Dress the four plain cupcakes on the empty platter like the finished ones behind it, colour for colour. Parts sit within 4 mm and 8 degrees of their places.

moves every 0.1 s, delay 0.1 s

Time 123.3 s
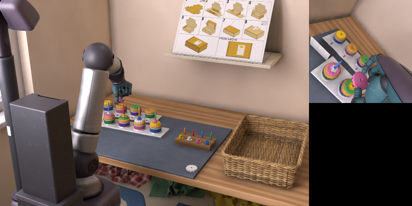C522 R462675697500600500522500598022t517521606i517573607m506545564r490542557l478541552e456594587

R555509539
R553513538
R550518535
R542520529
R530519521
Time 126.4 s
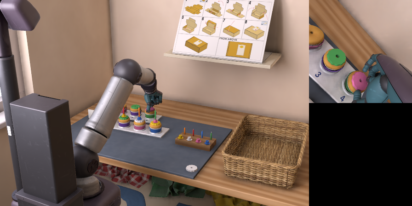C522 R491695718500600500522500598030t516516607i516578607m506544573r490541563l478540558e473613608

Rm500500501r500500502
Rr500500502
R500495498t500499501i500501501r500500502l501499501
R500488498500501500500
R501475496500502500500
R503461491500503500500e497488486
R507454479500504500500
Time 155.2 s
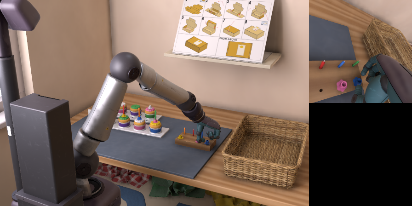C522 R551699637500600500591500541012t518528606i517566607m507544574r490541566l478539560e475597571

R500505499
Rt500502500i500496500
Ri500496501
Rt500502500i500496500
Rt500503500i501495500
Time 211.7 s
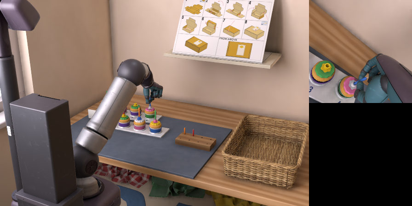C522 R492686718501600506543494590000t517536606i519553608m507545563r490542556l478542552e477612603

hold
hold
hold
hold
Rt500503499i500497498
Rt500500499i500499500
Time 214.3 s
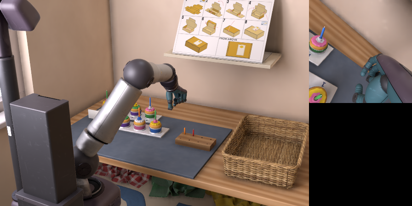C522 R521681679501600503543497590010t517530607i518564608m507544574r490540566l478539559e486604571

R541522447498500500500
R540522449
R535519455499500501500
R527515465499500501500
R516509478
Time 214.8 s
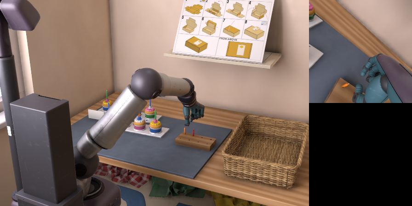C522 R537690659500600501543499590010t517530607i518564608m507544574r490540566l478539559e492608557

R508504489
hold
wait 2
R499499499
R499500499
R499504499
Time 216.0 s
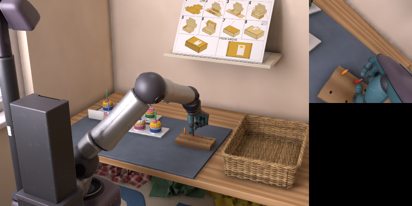C522 R538697656500600500543500590010t517530607i518564608m507544574r490540566l478539559e494610557

R499510499
R499505499
Ri500496500m499499501
Rt500501500
Rt500501500i500497500
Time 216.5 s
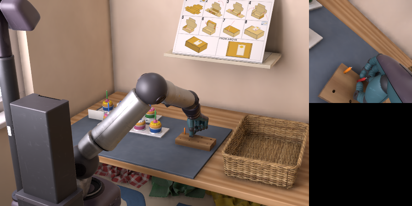C522 R538700656500600500543500590002t517535607i518559608m506544574r490540566l478539559e495610557

Rt500502500i500495500
Rt500503500
Rt500503500i500495500
Rt500499499i500499499
Rt501501498i501498498m500501498r500501499l501501499
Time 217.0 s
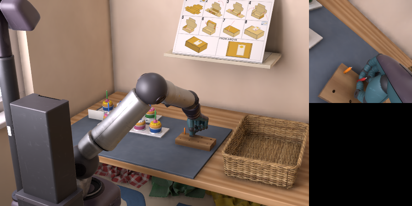C522 R538700656500600500543500590000t517536607i519555609m506543574r490540566l478539559e495610557

R500500499m500500497r500500498l501501498
Rt500503499i500497499r500500497
Rm500500497r500500497l500500498
Rl500500498
Rm500501498r500501498
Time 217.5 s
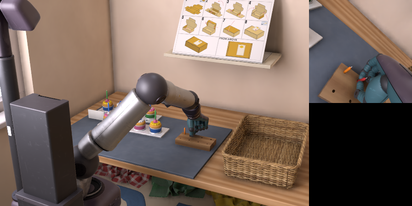C522 R539700656500600500543500590000t517536606i519554608m506543570r490540562l479539556e495610557

R499499500m500500498l500501499
hold
hold
hold
hold
R498499500
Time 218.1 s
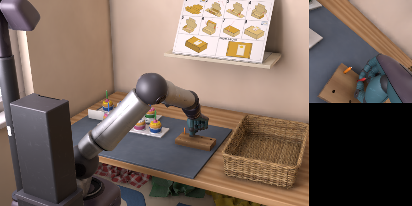C522 R538700656500600500543500590000t517536606i519554608m506543568r490541561l479540555e495610557

hold
hold
hold
R499492499
R499484499
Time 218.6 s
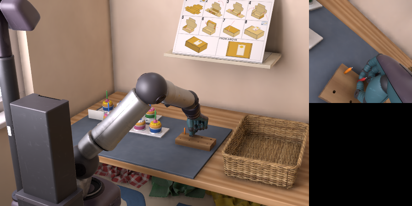C522 R538699656500600500543500590000t517536606i519554608m506543568r490541561l479540555e495610557

R499474500e495496493
R497468502
R490462510
R479459520501500500500
R467463533
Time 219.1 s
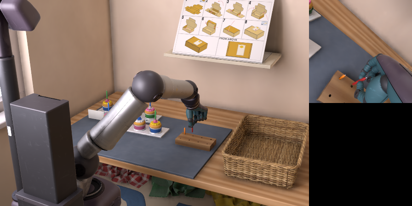C522 R536686659500600501544499590000t517536606i519554608m506543568r490541561l479540555e491607557

R458471542501500499500
R453480547e483490533
R451486549501500499500
R450491550
R450494551502500500500
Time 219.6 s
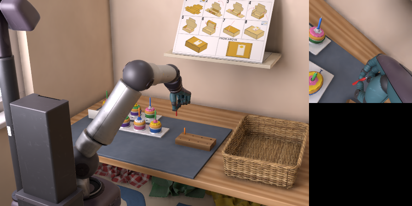C522 R517677679501600502544498590000t517536606i519554608m506543568r490541561l479540555e483602570

R449496551502500500500
R450497551502500499500
R449499550502500499500e487507542
R450500551
R450502550502500500500
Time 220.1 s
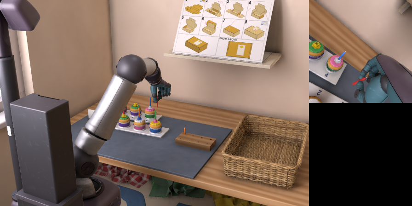C522 R497677702501600504543496590000t517536606i519554608m506543568r490541561l479540555e478604588

R451502550
R451504549
R454505546501500499500
R463505537502500499500
R474504525
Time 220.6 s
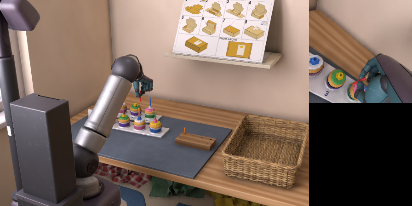C522 R477679723502600505543495590000t517536606i519554608m506543568r490541561l479540555e470611607

R486502513
hold
hold
hold
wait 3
R502499498
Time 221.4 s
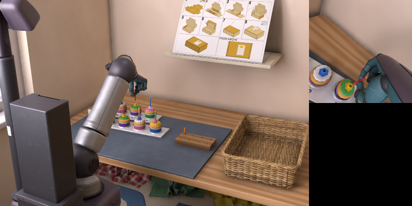C522 R474680727502600506543494590000t517536606i519554608m506543568r490541561l479540555e469612610

hold
hold
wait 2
R500501499
R500504499
R500506499t501502499
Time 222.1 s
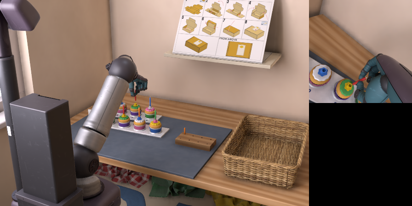C522 R474680727502600506543494590000t517536606i519554608m506543568r490541561l479540555e469612610

R500507499e504504503
R500506499
R501506499
R501506499
R500505499
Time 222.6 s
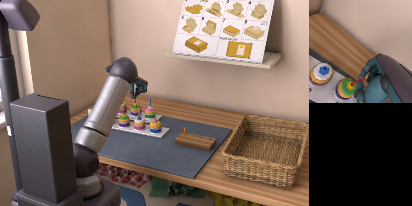C522 R474683727502600506543494590000t518536606i519554608m506543568r490541561l479540555e470613611

R500504498
hold
hold
hold
R501501499t501503499i501497498
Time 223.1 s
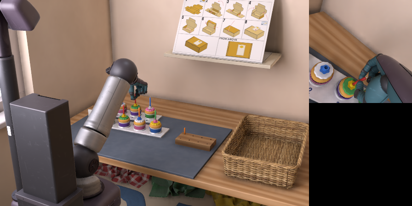C522 R474684727502600506543494590000t518536606i519554608m506543568r490541561l479540555e470613611

R500502499t501505498i501495497m500501498r500501498l500500498
R500503498m500500497r500500497
R500504498r500500497l500501498
R500505498m500500497r499501497l500501498
R501505499l500501498
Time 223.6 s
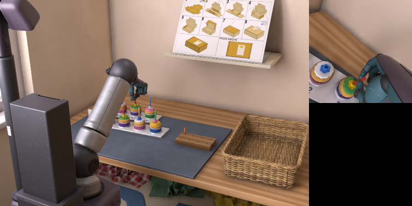C522 R474685727502600506543494590000t518537606i519553607m506544565r490541558l478541553e470613611

R500505499
R500504499
Rm500501499r500501499
hold
hold
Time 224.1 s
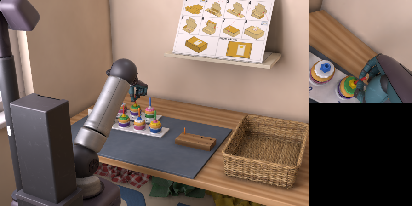C522 R474686727502600506544493590000t518537606i519553607m506544563r490543556l478542551e470614612

Rt500502499i500497499
Rt500500501i500499500m500499501r500499500
Rt500498500i500502500
Rt500496501i499505500
Rt500493501i499509500m500500502r500499502l500500501
Rt500493501i499508500m500500506r500499504l500500503
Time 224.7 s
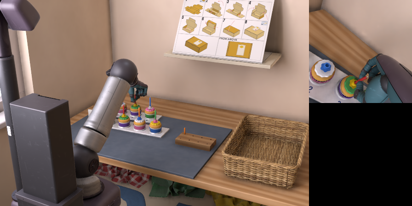C522 R474687727502600506544494590000t518535606i519555607m506544564r490542556l478542551e470614612

Rt500498500m500499507l501498505
Rm500499507r500499506l500499503
R500494499m500500505l501498504
R500487499m500500502r500499505
R502475497t500499500m500501502r500500502l501499503
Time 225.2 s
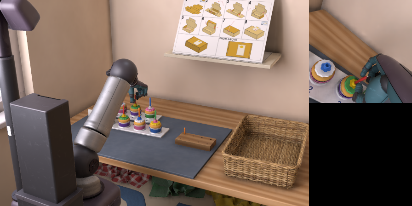C522 R474686727502600506543494590008t518531606i518564607m506543573r490540563l478540557e470613611

R506464493r500500502
R515462482499500500500
R528469468l500500501
R539482456499500501500e518482460
R545494449499500501500e520483455
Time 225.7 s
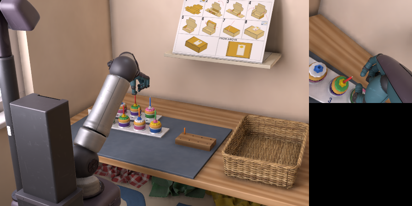C522 R480674720502600505543494590009t518530606i518564607m506544574r490540566l479539559e472607601

R546502447
R546507447498500501500
R546510447
R546513448
R545515448498500500500e515496462
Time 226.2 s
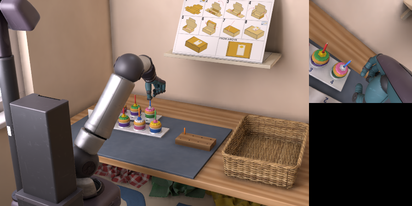C522 R497675700501600504544496590009t518530606i518564607m506544574r490540566l478539560e477602586

R545517448
R544519449
R544520449499500501500
R543521451498500501500
R542522452
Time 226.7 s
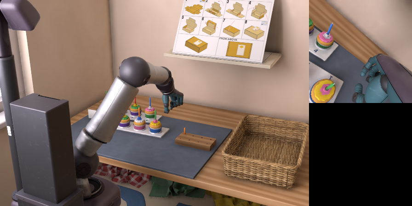C522 R517683676500600502544498590009t518530606i518564607m506544574r490540566l478539560e484602568

R535520459e517510473
R527516469e515510479
R516511480
R508506490499500500500
hold
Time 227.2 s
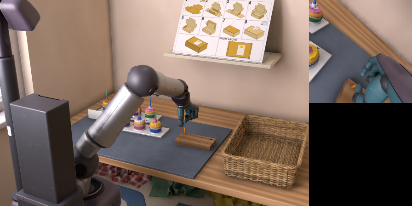C522 R529690662500600501544499590009t518530606i518564607m506544574r490540566l478539560e488605560

hold
hold
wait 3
R498499500
hold
hold
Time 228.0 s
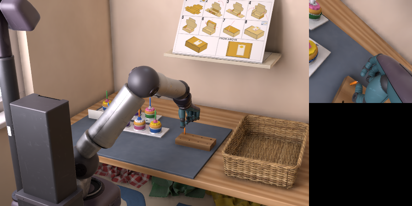C522 R530691661500600500544500590009t518530606i518564607m506544574r490540566l478539560e489605559

hold
hold
R500504499
R500510499
R500515499
R499517500
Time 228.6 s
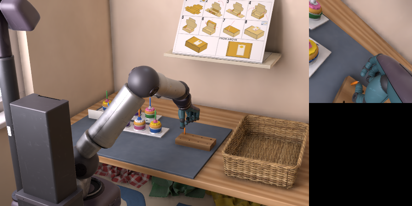C522 R530693661500600500544500590009t518530606i518564607m506544574r490540566l478539560e489606560

R499516500
R499514499t499505500i500496500
R500510499
R499506499t500504500i501496500
Rt500502500i500496500
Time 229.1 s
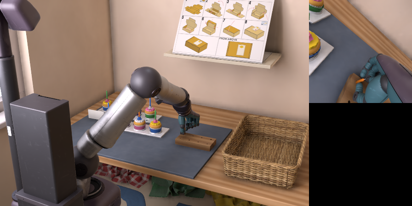C522 R530699661500600500544500590003t517534606i518561608m506544574r490540566l478539560e491607562

hold
Rt500501500
Rt500502500i500495500
Rt500502500
Rt500503500i500495500
